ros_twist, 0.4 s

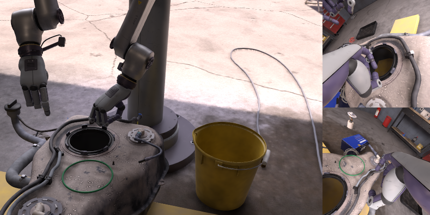R 624 -233 515, 1 10 -100, 96 27 3, 32, tips 17 14 124, 26 89 125, 6 36 99, -11 30 88. L 500 -77 396, -4 4 -100, -64 77 6, 0, tips 17 -39 112, 24 -63 114, 5 -36 98, -11 -30 88. Camera 1513 129 1048, -87 -3 -49, -7 100 6

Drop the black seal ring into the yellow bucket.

right_twist: {linear: {x: 0.000, y: 0.000, z: 0.000}, angular: {x: 0.00, y: 0.00, z: 0.00}}
right_gripper: {position: 0.032}
right_thumb: {thumb_x: 0.000, thumb_y: 0.000, thumb_z: 0.000}
right_index: {index_x: 0.000, index_y: 0.000, index_z: 0.000}
right_middle: {middle_x: 0.000, middle_y: 0.000, middle_z: 0.000}
right_ring: {ring_x: 0.000, ring_y: 0.000, ring_z: 0.000}
left_twist: {linear: {x: 0.000, y: 0.000, z: -0.020}, angular: {x: 0.00, y: 0.00, z: 0.00}}
left_gripper: {position: 0.000}
left_thumb: {thumb_x: 0.000, thumb_y: 0.000, thumb_z: 0.000}
left_index: {index_x: 0.000, index_y: 0.000, index_z: 0.000}
left_middle: {middle_x: 0.000, middle_y: 0.000, middle_z: 0.000}
left_ring: {ring_x: 0.000, ring_y: 0.000, ring_z: 0.000}
